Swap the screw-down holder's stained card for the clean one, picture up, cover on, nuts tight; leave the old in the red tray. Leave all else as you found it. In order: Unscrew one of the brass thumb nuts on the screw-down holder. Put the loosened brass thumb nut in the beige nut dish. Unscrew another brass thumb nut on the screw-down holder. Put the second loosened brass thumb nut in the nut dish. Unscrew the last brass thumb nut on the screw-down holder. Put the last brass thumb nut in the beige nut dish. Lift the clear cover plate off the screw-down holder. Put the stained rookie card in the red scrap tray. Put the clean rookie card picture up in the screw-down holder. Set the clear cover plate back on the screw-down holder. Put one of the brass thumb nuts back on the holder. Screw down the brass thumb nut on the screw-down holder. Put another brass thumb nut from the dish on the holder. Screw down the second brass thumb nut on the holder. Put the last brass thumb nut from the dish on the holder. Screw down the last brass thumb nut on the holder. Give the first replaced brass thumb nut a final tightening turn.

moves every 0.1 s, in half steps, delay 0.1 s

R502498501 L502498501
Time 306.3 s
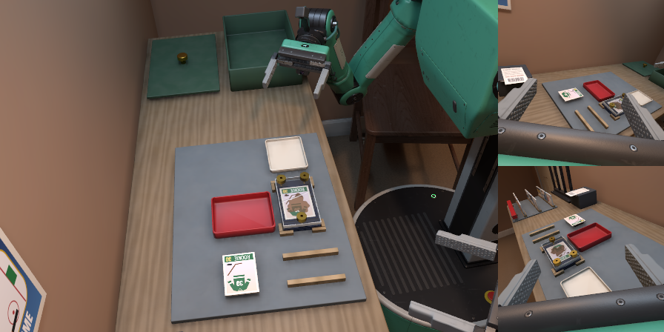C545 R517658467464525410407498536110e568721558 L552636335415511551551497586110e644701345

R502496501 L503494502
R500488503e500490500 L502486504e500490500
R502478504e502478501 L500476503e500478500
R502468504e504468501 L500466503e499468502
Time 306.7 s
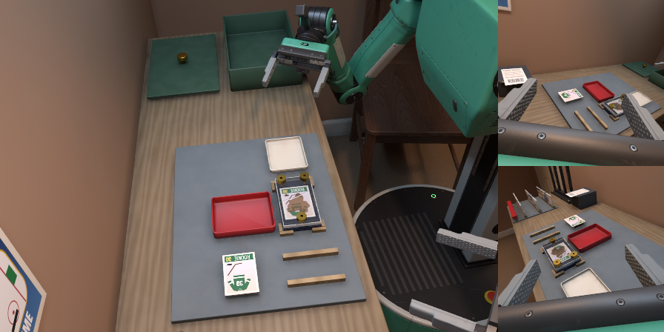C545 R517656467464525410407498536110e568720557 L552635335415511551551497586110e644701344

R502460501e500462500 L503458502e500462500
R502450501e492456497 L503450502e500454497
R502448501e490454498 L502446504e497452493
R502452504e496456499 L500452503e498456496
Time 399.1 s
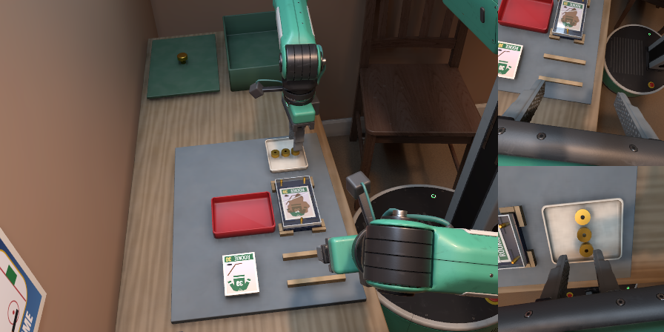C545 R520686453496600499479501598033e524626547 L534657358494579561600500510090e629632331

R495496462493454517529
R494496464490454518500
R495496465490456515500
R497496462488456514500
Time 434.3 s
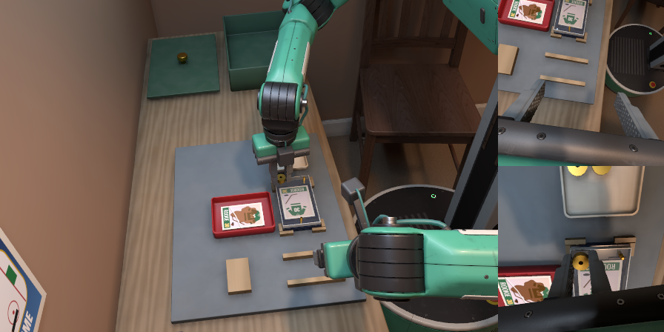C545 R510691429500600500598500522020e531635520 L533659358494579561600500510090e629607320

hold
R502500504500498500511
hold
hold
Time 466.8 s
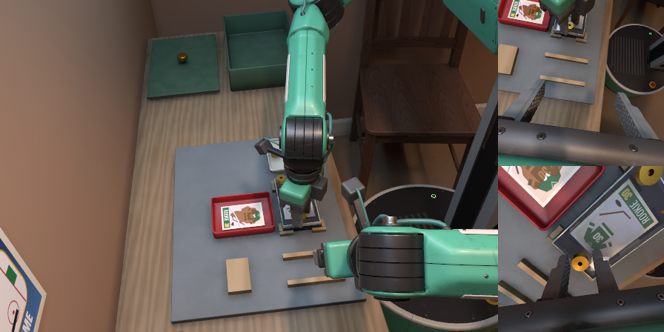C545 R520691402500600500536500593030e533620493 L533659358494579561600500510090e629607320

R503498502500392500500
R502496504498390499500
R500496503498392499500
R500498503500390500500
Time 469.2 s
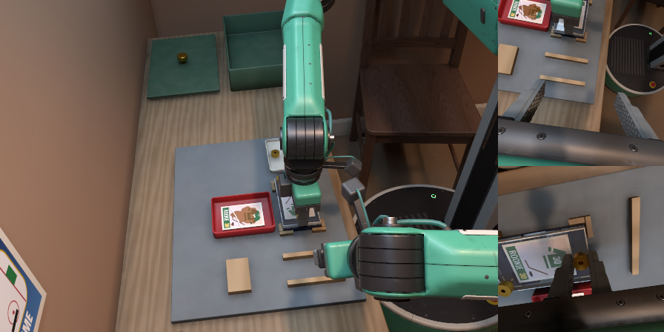C545 R520691402500600500510500401020e529607491 L533659358494579561600500510090e629607320

R502496504500570500500e507514497
R502498504500600500500
R502498504500608500500
R502498504500610500500
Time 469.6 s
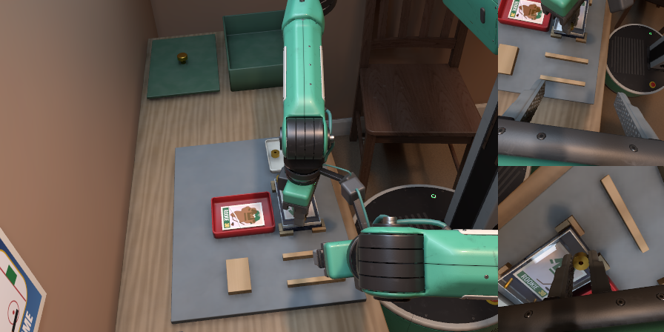C545 R520691402500600500456500410020e530609491 L533659358494579561600500510090e629607320

R502498504500608500500
R502498504500608500500
R502498504499610502500
R502498504499610502500
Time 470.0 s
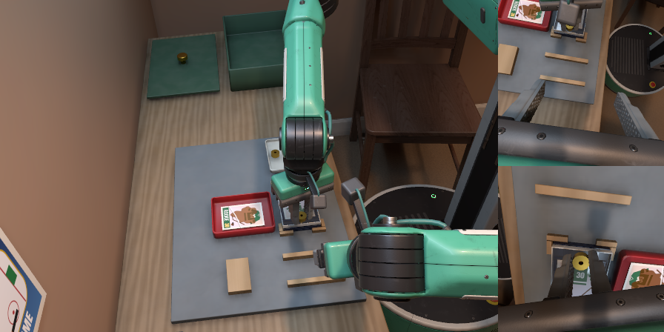C545 R520691402500600501404501471020e530611491 L533659358494579561600500510090e629607320

R502498504500610500500
R502498504500610500500
R502498504499610502500
R502498504499610502500
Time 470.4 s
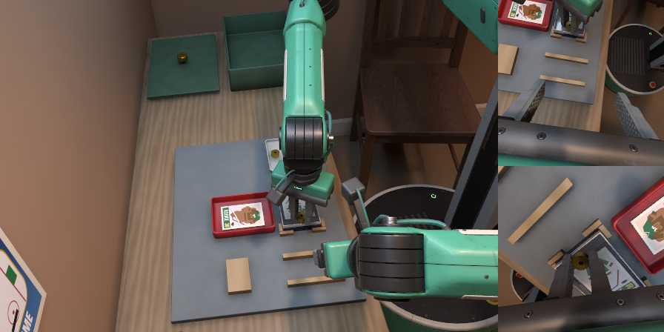C545 R520691402501600500410500543020e531613492 L533659358494579561600500510090e629607320

R502498504500610500500
R502498504500610500500e511520498
R502498504500610500500
R502498504500610500500
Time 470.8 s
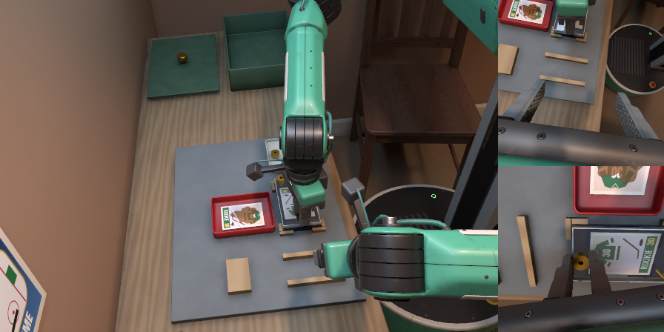C545 R520691402500600500481500598020e532616493 L533659358494579561600500510090e629607320

R501498506500610500500
R501498506500610500500
R502498504500610500500
R502498504500610500500
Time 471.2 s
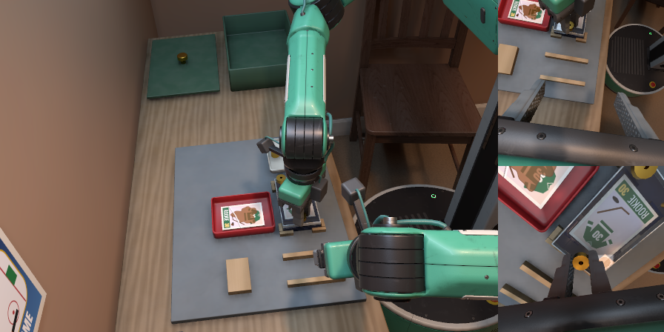C545 R520691402500600500552500586020e533620493 L533659358494579561600500510090e629607320

R501498506500610500500
R501498506500582500500
R501498506500540500500
hold
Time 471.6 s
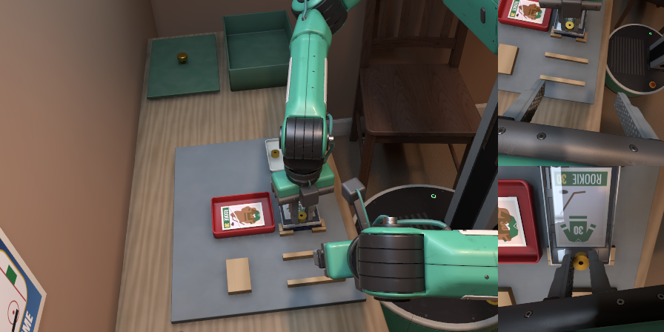C545 R520691402500600500596500527020e535623494 L533659358494579561600500510090e629607320

hold
R501500506500498500511
hold
R502498504
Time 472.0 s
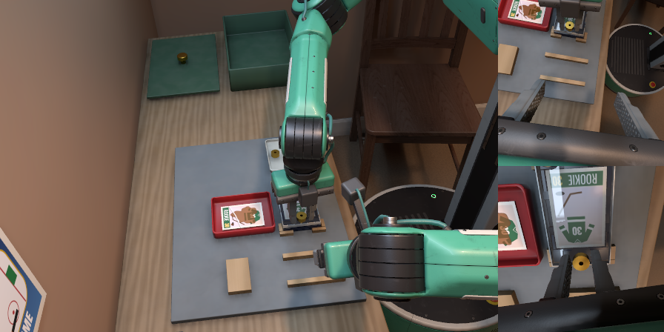C545 R519691402500600500597500522031e535623494 L533659358494579561600500510090e629607320

hold
R503498500500492500500
R502498501500454500500
R502496501500412500500
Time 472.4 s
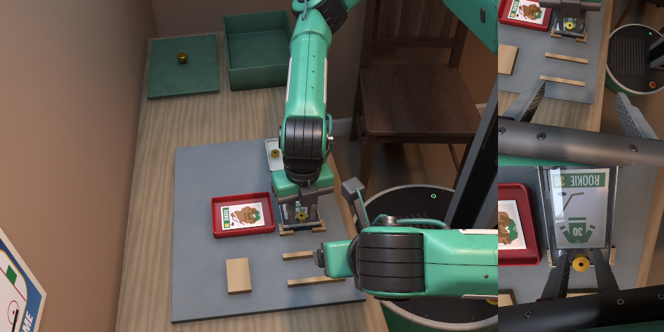C545 R520691402500600500596500530031e535623494 L533659358494579561600500510090e629607320

R500496503499394502500
R500496503499392502500
R502498504500392500500
R502498501500392500500
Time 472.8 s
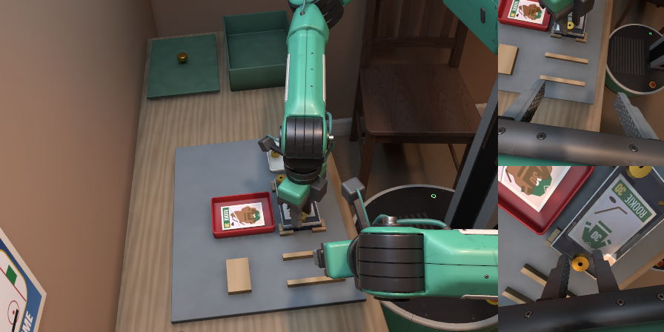C545 R519691402500600500555500584031e533620494 L533659358494579561600500510090e629607320

R502498501500392500500
R502496501500390500500
R502496501500390500500
R503498502500390500500
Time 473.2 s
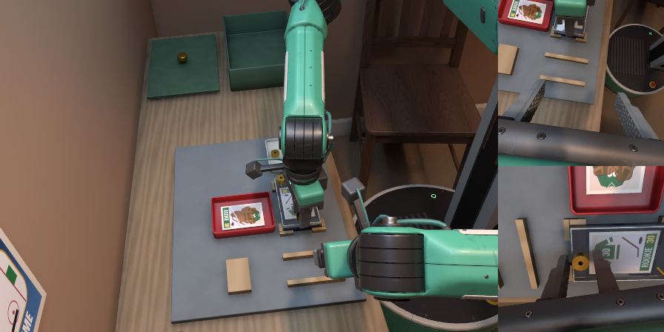C545 R519691402500600500466500594031e532616493 L533659358494579561600500510090e629607320

R502498504500388500500
R500496503500392500500
R500498503500392500500e502496494
R503498502500390500500
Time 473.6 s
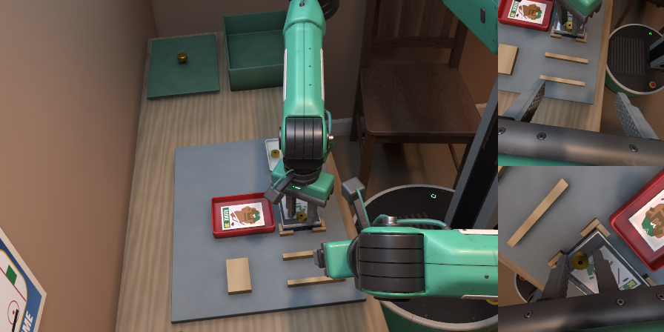C545 R519691402500600500407500538031e531613492 L533659358494579561600500510090e629607320

R503498502500390500500
R502496501500392500500
R500496503500390500500
R500498503500390500500
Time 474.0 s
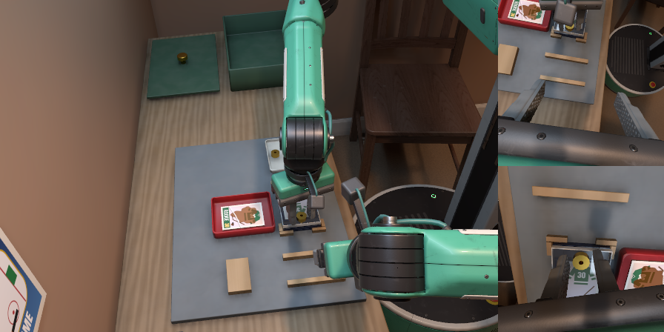C545 R520691402500600501410500456031e530611492 L533659358494579561600500510090e629607320

R503498502500392500500
R503496502500392500500
R502498501500392500500
R502498501500392500500
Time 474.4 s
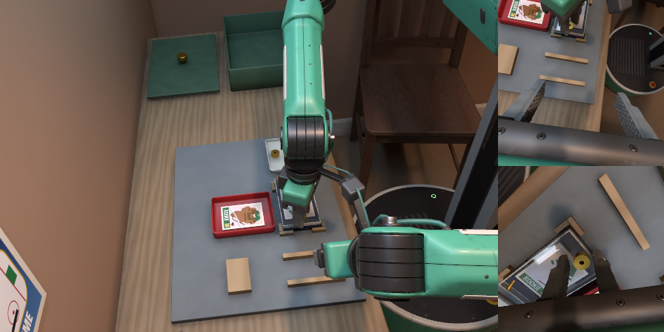C545 R520691402500600500472500404031e529609491 L533659358494579561600500510090e629607320

R500498503500390500500
R500498503500398500500
R500498503500436500500
R503496502500480500500
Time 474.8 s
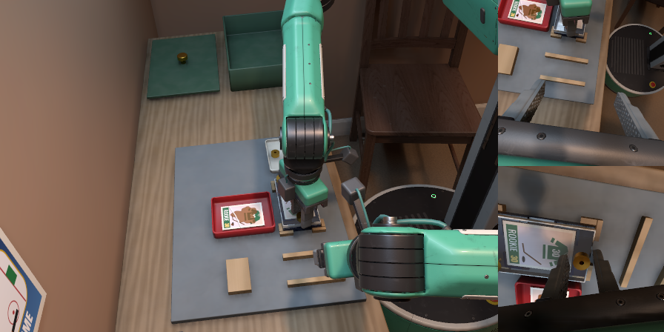C545 R519691402500600500546500411031e529607491 L533659358494579561600500510090e629607320

hold
R502498501500500500469
hold
hold
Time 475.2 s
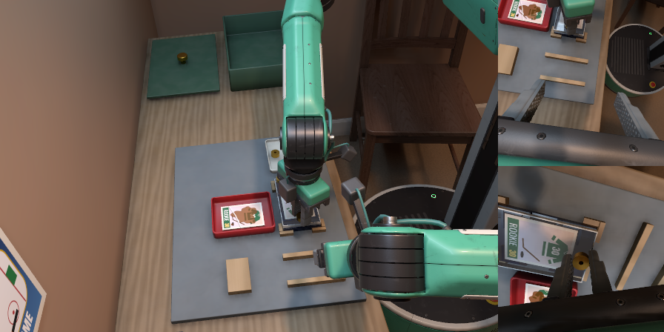C545 R520691402500600500550500413020e529607491 L533659358494579561600500510090e629607320

hold
R502498504500508500500
R502498504500546500500
R502498504500588500500
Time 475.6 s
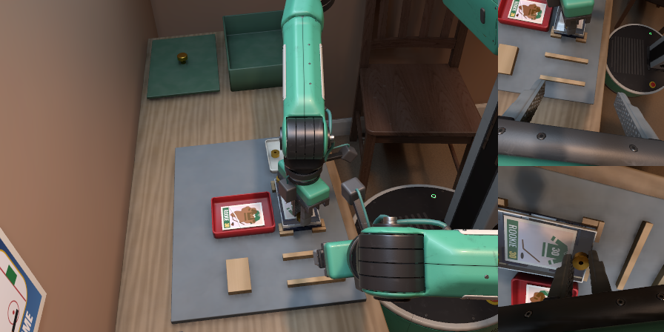C545 R520691402500600500548500412020e529607491 L533659358494579561600500510090e629607320

R502498504500606500500
R502498504500608500500e508516496
R502498504500610500500
R502498504500610500500
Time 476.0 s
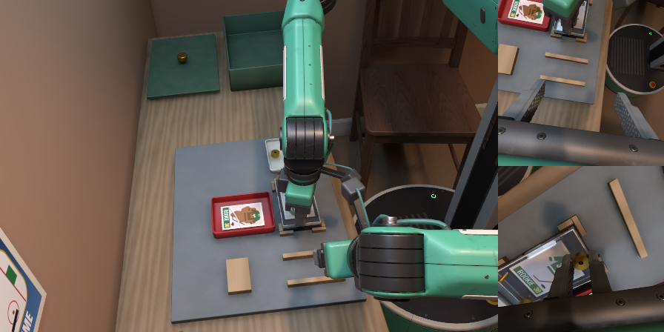C545 R520691402500600500466500406020e530609491 L533659358494579561600500510090e629607320

R502498504500608500500
R502498504500608500500
R502498504500610500500
R502498504499610502500
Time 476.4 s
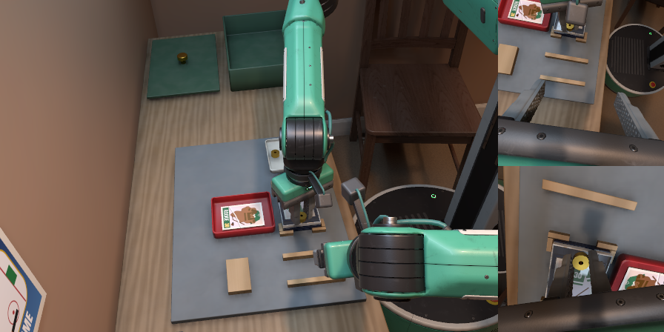C545 R520691402500600501408501462020e530611491 L533659358494579561600500510090e629607320

R502498504499608502500
R502498504500610500500
R502498504500612500500
R500498503499608502500
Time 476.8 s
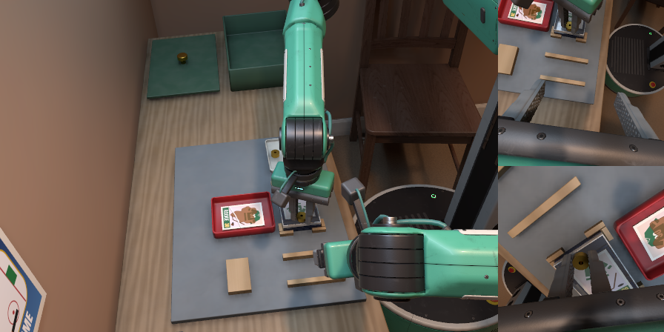C545 R520691402501600500410500543020e531613492 L533659358494579561600500510090e629607320

R502498504500610500500
R502498504500610500500e510520500
R502498504500608500500
R502498504500610500500
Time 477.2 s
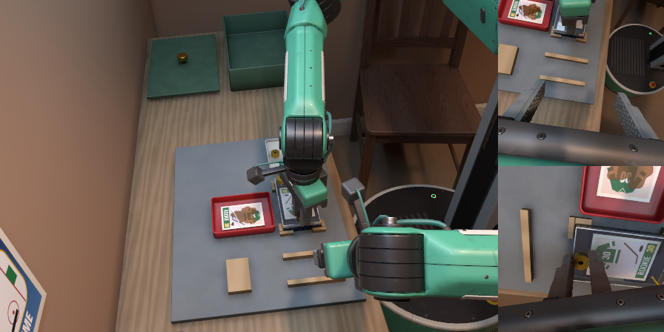C545 R520691402500600500471500596020e531616493 L533659358494579561600500510090e629607320

R502498504500610500500
R502498504500610500500
R502498504499610502500
R502498504499600502500
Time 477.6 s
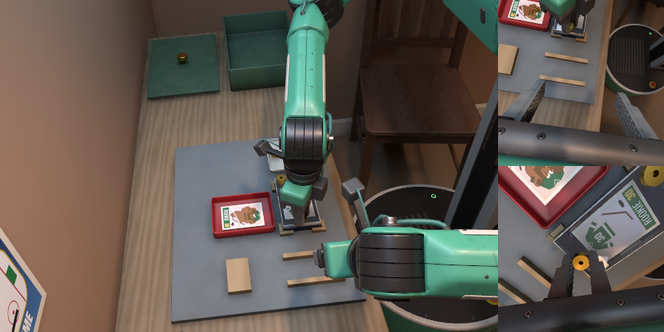C545 R520691402500600500552500586020e533619493 L533659358494579561600500510090e629607320

R501500506500562500500
R501500506500524500500
hold
hold
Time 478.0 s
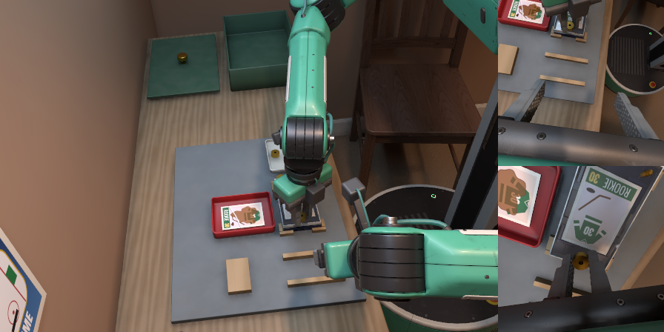C545 R520691402500600500580500560020e534621494 L533659358494579561600500510090e629607320

R501500506500500500513
hold
R500498503
hold
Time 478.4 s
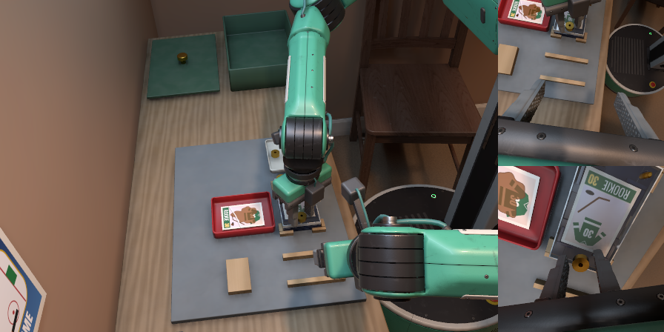C545 R519691402500600500580500560033e534621494 L533659358494579561600500510090e629607320

R503494500
R503474502500492500500
R502456511500480500500
R492466546500468500500
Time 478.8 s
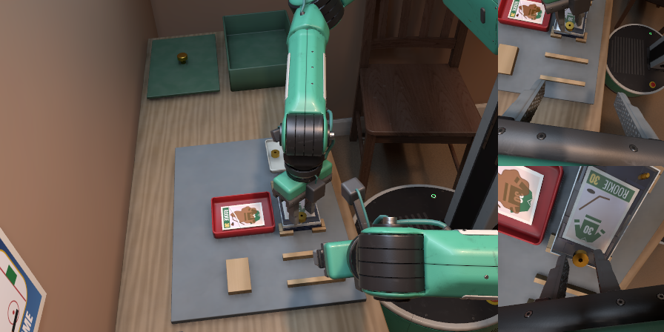C545 R520688402500600500577500564033e533620494 L533659358494579561600500510090e629607320

R483484581500458500500
R479496600500454500500
R480498603500454500500
R481500601500456500500
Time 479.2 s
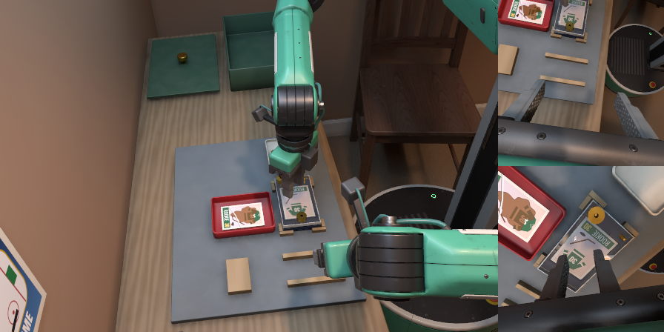C545 R516685417500600500557500582033e525618509 L533659358494579561600500510090e629607320

R482500599501456498500
R481498601501456498500
R480500598500456500500
R482506592500456500500
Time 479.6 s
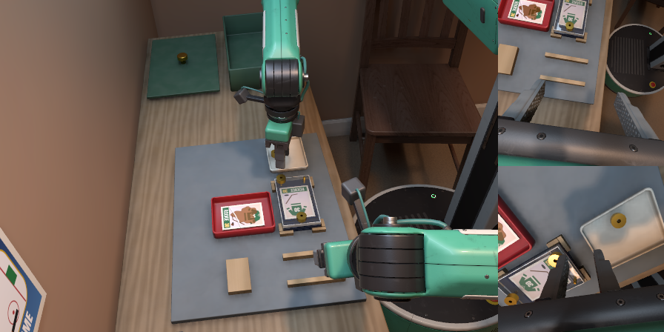C545 R511685441500600499522500598033e519616531 L533659358494579561600500510090e629607320

R486514580500458500500
R492524546500466500500
R498528520503476500500
R501518506
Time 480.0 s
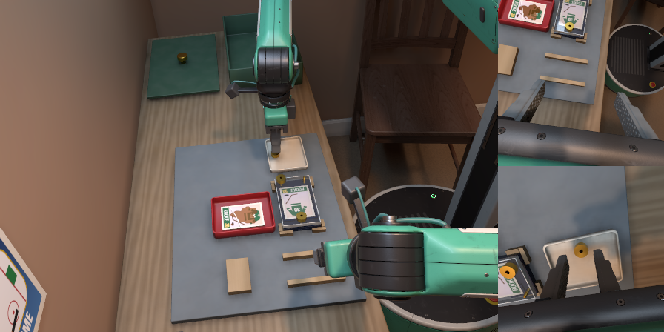C545 R508689455500600499493501600033e519615546 L533659358494579561600500510090e629607320

R502504501500498500500
hold
hold
hold
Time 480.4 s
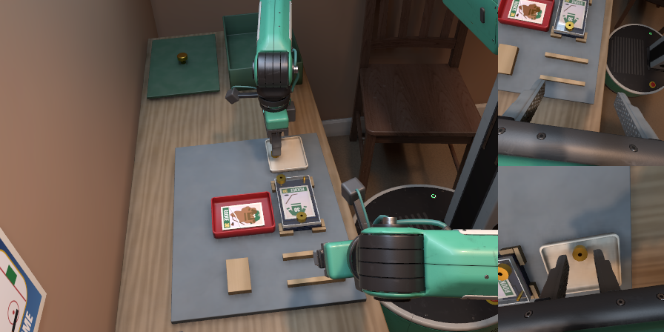C545 R508691455500600500490500600033e519615546 L533659358494579561600500510090e629607320

hold
R500510500
R500518500
R502520501
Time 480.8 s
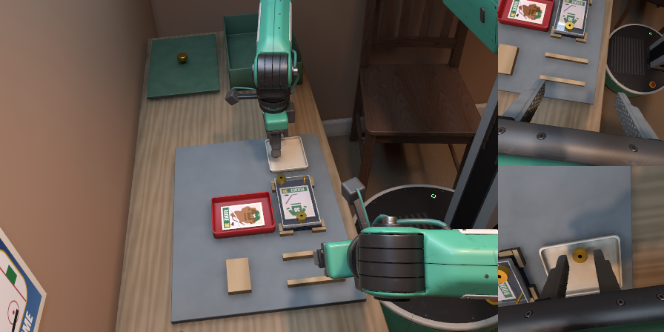C545 R508692455500600500490500600033e519616546 L533659358494579561600500510090e629607320

R502516501
R502512501
R502506501
R502502501
